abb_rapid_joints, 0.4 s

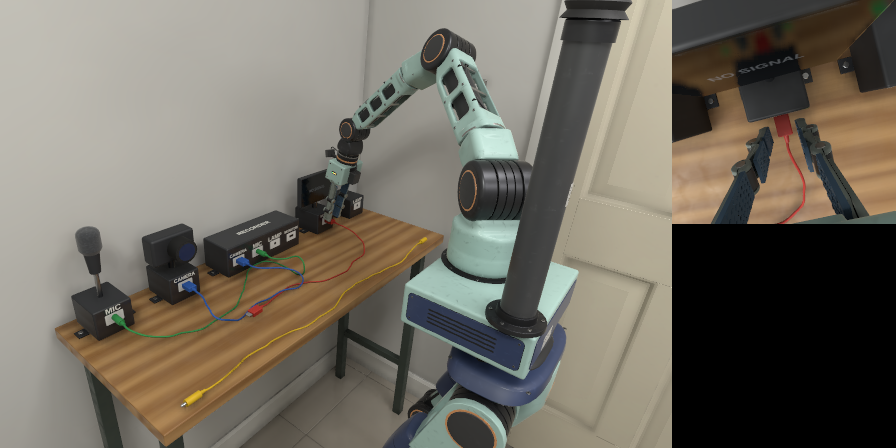R joints 45 52 27 88 -26 34 -10, 593 -250 76, 23 0 -97, 2 -100 0, 34. Torso joints 389. Base. Camera -203 752 622, 56 -72 -42, -77 -63 4
MoveAbsJ [44.9,51.5,27.2,88.2,-26.3,34.3,-9.8], vmax, fine, tool0;
g_MoveTo 34.0;
Set_torso [389.0];
Set_base [0.0,0.0,0.0];

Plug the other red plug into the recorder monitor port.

MoveAbsJ [46.8,44.6,33.4,100.6,-27.4,32.1,-18.7], vmax, fine, tool0;
